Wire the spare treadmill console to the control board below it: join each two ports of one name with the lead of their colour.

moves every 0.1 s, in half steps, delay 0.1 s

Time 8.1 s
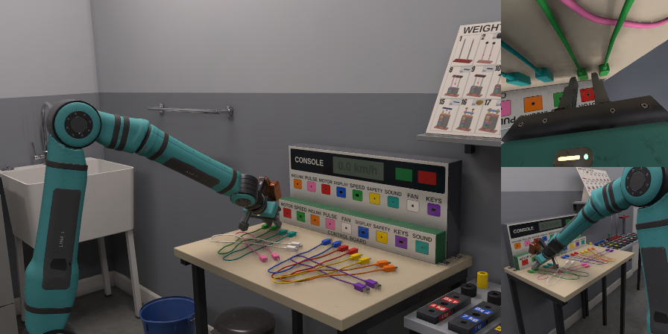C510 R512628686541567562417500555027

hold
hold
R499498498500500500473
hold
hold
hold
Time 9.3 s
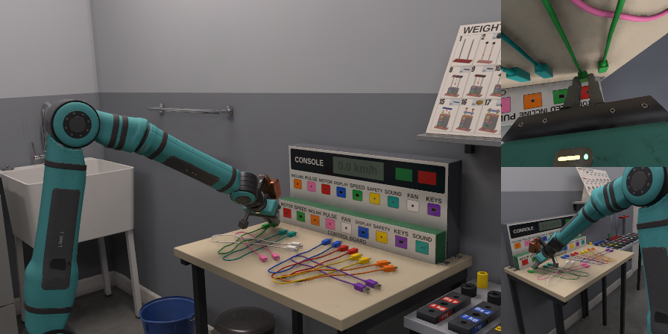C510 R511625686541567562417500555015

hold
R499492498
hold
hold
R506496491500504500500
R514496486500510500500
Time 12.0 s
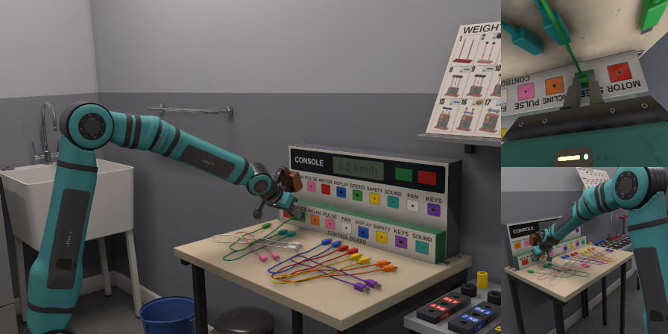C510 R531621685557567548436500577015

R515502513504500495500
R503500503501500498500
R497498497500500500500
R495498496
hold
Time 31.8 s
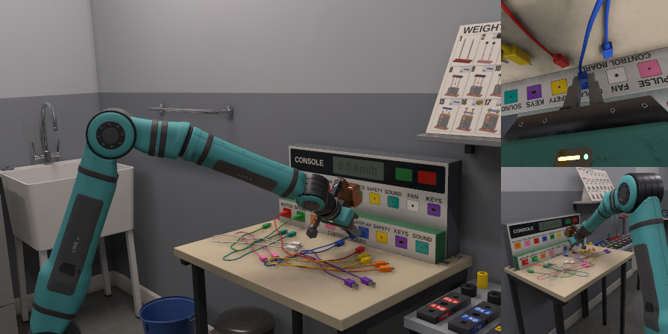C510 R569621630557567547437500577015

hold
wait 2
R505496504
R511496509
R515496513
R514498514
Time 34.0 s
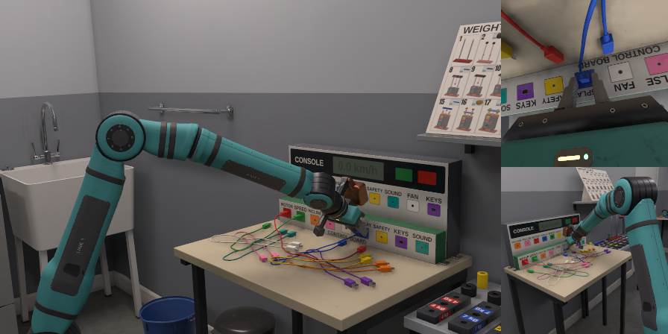C510 R574621634557567547436500577027

R497496500
R494488498
R487478494
R475460487501504498500
R460450483500510500500
R447452485499524502500
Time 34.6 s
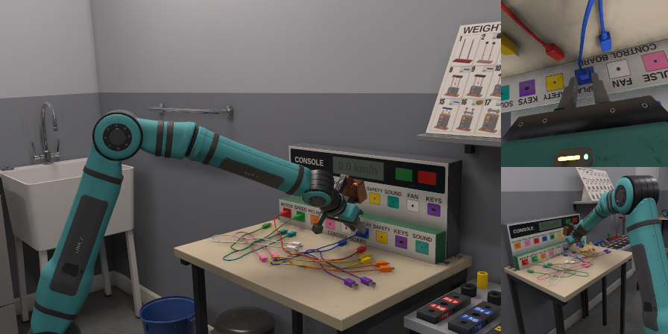C510 R572618633557567547437500578027

R441464494498534503500
R443480503496540505500
R451490506497540505500
R457494507497538505500
R460498509497536505500
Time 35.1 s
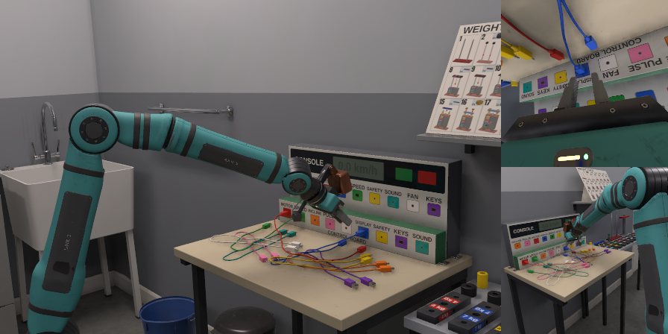C510 R561611632565569532456500590027

R459498509498536506500
R457500507498538506500
R453502508498540506500
R450502508499544504500
R449502509500548502500
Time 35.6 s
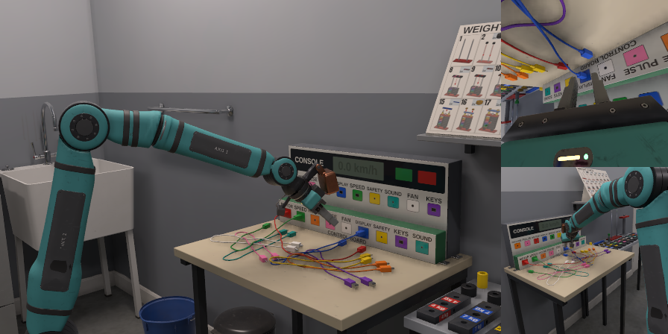C510 R553612633568573513481500598027

R444504511500552498500
R439508510498556494500
R434508511498560490500
R431510511497564488500
R425512512496566489500
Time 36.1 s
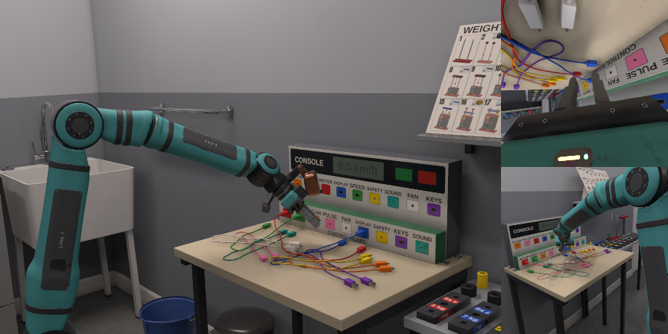C510 R541614636569572487518500598027

R423516516497560490500
R423516517498550494500
R436516514498532496500
R453512511498518501500
R473508506
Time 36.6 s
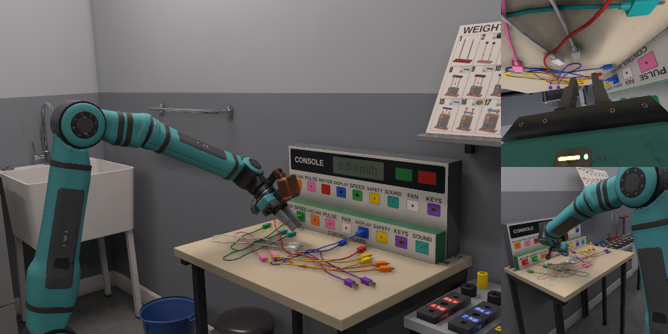C510 R526617639563567459555499584027

hold
hold
hold
hold
R502504496
R507514493
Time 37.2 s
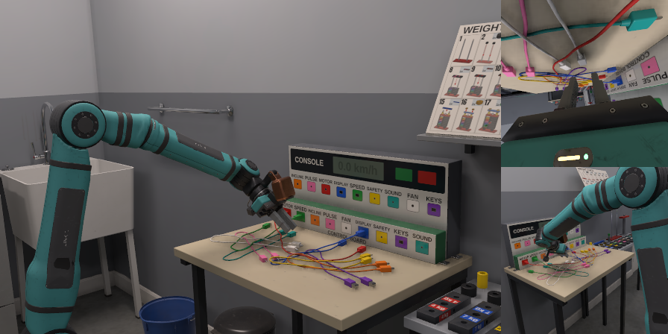C510 R522618640561567457557500582027

R514530488502498499500
R520542486503496500500
R515544487
R509538492
R502526496
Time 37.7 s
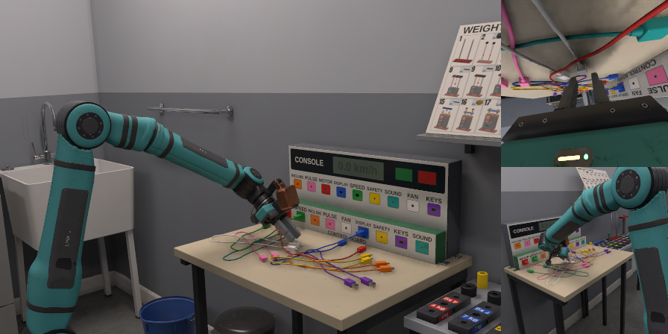C510 R526626638561568459556500583027

R500516500
hold
hold
R499498498
R499498498500500500473
hold
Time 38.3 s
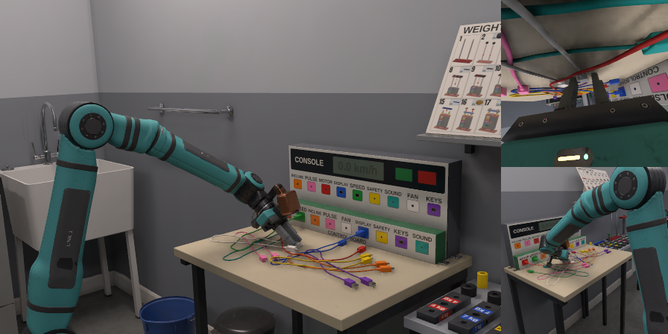C510 R526629638561568459556500583027

hold
hold
R499490498
R499476498
R499462498
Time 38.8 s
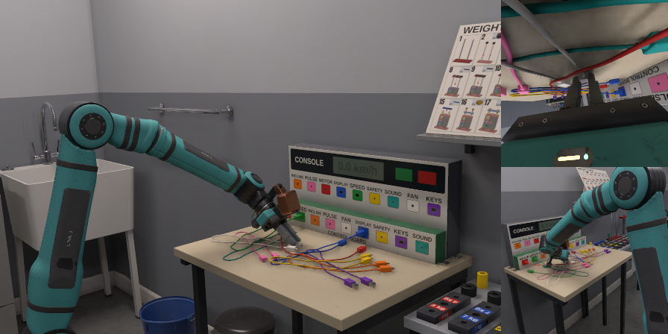C510 R526628638561568459556500583015

R499452498
R499456498
hold
hold
hold
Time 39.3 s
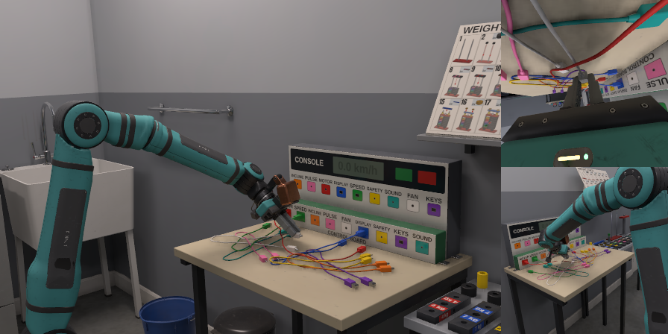C510 R526621638561568459556500583015

hold
R506490498500498500500
R515482497500494500500
R528472496501480502500
R539466494501466502500
R546462495503450505500
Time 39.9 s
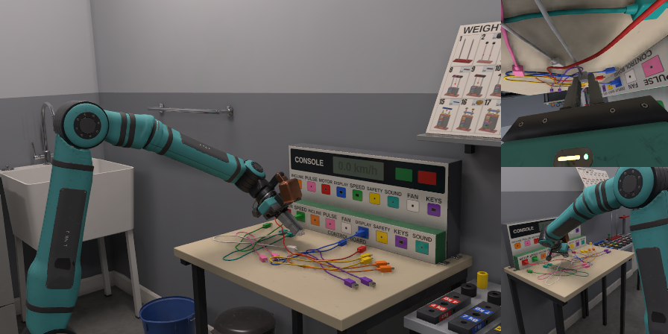C510 R528619638562568461553500585015

R548464496505438509500
R548468498505434511500
R546472499503434509500
R545480498501438506500
R544486498502442502500
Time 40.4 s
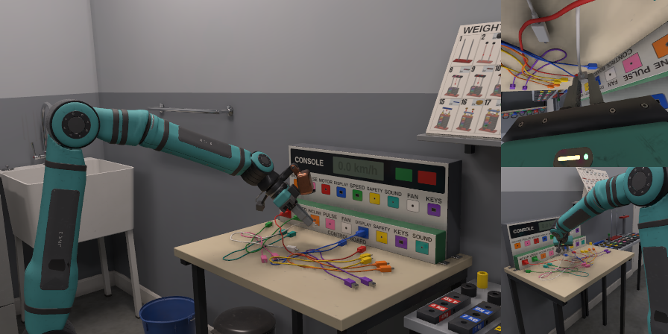C510 R538613637568573490514501599015

R540494496502448498500
R538500495502452494500
R533504496501456492500
R531506499501458492500
R527508500502460492500
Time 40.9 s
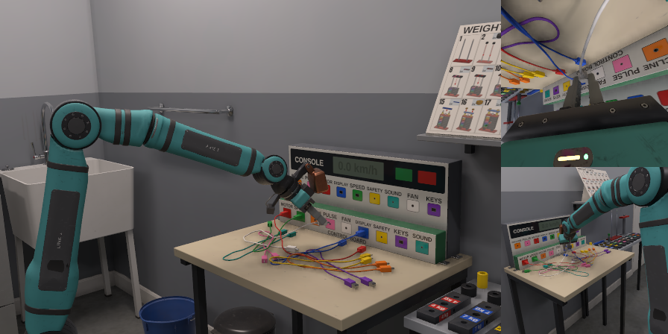C510 R547612637567573517476500597015

R524510503502462492500
R523512507503462493500
R523516512503462493500
R526524520503462495500
R526530527502464497500
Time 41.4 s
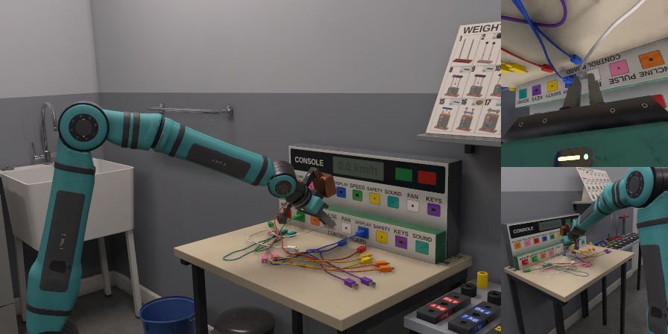C510 R552615638563569536450500587015

R528528530501472498500
R527518527
R519508521
R513500513501498498500
hold
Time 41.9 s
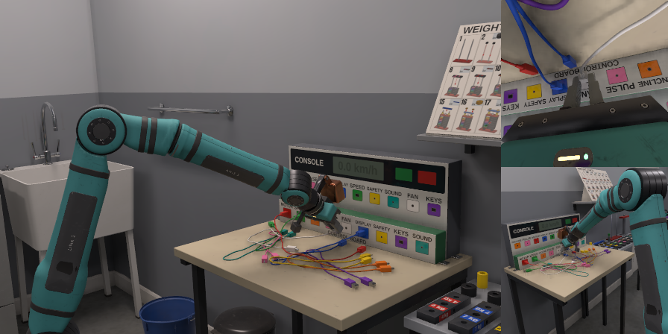C510 R558620643556568547436500577015

hold
R499498502
hold
hold
R503498505
R509498511
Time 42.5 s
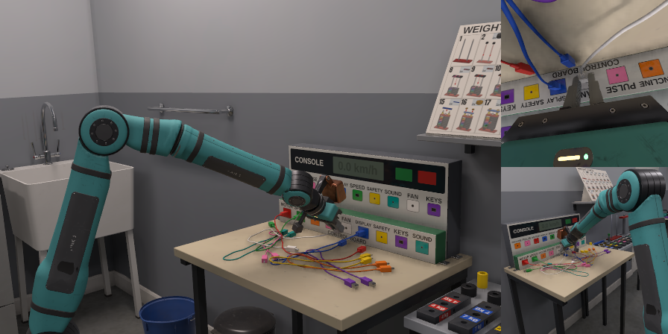C510 R559621644557567547436500577015

R514498514
R515496513
R514496512
R514498512501500498500
R517500514503500497500
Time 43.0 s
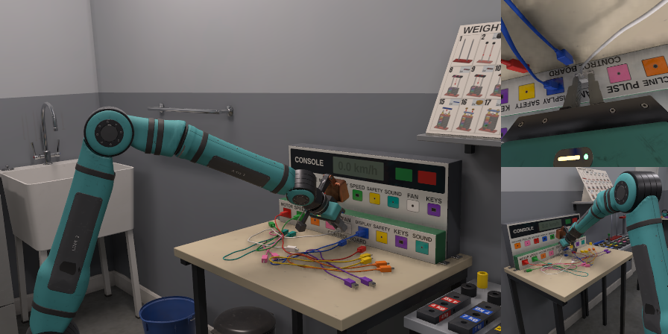C510 R562621646556568547436500577015

R518502515504500495500
R517502514
hold
R503500505501500498500
R496498499500500500500
hold
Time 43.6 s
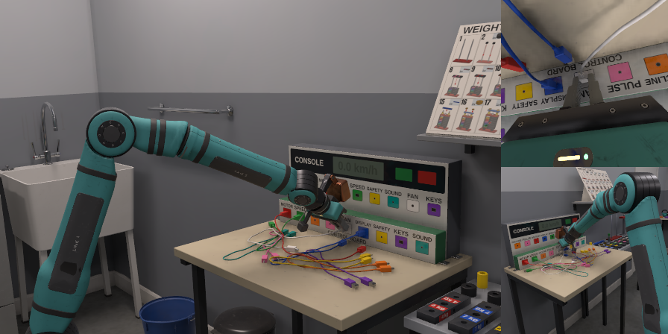C510 R563621647557567548435500576015

R496498499499500502500
R496498499
hold
R496498499500500500500
hold
hold
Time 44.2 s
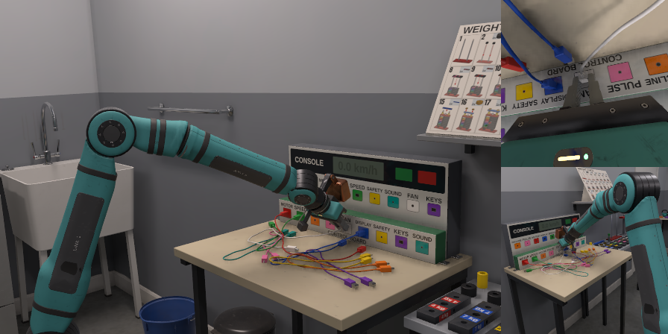C510 R563621647557567547436500577015

R496498499500500500512
hold
hold
hold
R497494497
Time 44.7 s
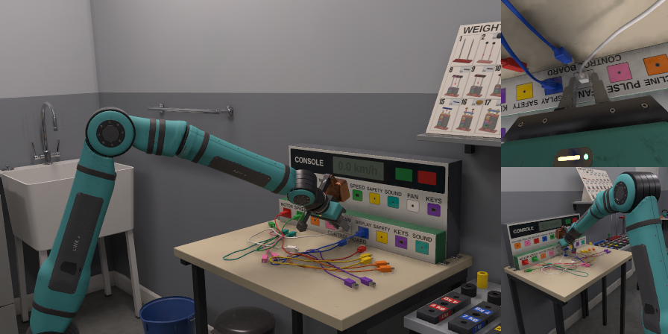C510 R563621647557567547436500577027

R492484494
R482470487500502500500
R471456478500508500500
R463452472499518502500
R460458470499530502500
